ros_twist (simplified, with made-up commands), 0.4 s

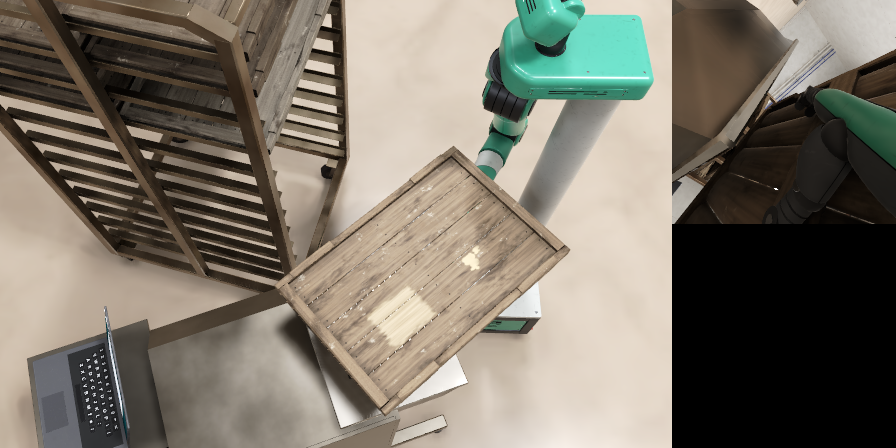R 315 392 1109, 85 46 28, -47 88 -3, 119, tips 22 -45 130, 30 160 130, 6 160 132. Camera 434 1003 2758, 5 -43 -90, -100 -4 -4

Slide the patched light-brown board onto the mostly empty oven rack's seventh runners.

twist: {linear: {x: 0.033, y: 0.019, z: -0.008}, angular: {x: 0.00, y: -0.01, z: -0.44}}
gripper: {position: 0.119}
thumb: {thumb_x: -0.002, thumb_y: 0.000, thumb_z: 0.000}
index: {index_x: 0.000, index_y: 0.000, index_z: 0.000}
middle: {middle_x: 0.002, middle_y: 0.000, middle_z: -0.002}
